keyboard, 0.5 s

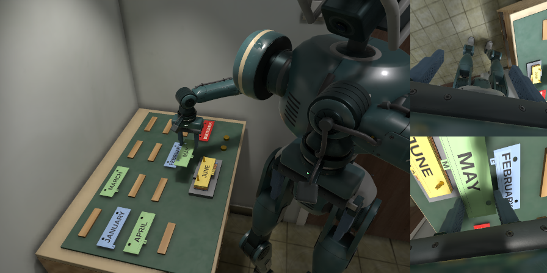R -75 758 878, 0 100 -1, -97 0 23, 49. L 167 424 312, 0 100 0, -71 0 70, 110. Base. Camera 862, -1 64 77, 100 2 0

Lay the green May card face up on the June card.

R> d66 f8 s44 x7
